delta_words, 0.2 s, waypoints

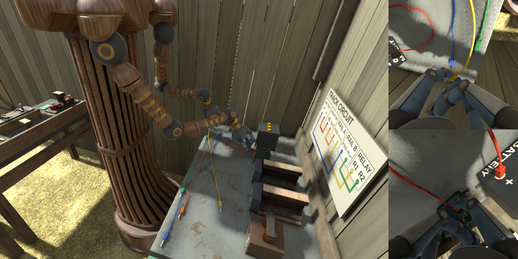R 406 800 998, 59 79 -18, 76 -61 -22, 0, tips 0 35 114, 11 -7 178, 1 -8 139, -10 -7 178. L 187 749 1214, 37 90 21, -79 43 -44, 0, tips 0 -35 114, 14 0 179, 0 8 139, -14 1 179. Base. Camera 860, 2 55 83, 100 -4 0

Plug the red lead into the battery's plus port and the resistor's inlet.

R left 1 down 2 near 1 tipaway 0t500499507i488511494m499493490r512511493 L right 1 down 1 tipaway 0t500501506i488500494m500507488r510500495 B500500500
